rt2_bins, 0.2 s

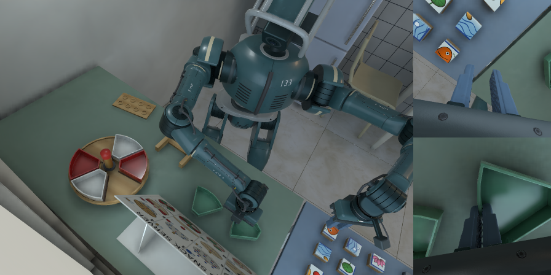R 496 11 29, 0 1 -100, 40 92 1, 4. L 500 277 180, 1 -1 -100, 11 -99 1, 24. Base. Camera 826 -151 870, -61 0 -79, -19 97 14

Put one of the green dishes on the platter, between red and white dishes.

0 120 112 151 127 128 125 255 128 128 128 128 128 128 200 128 128 128
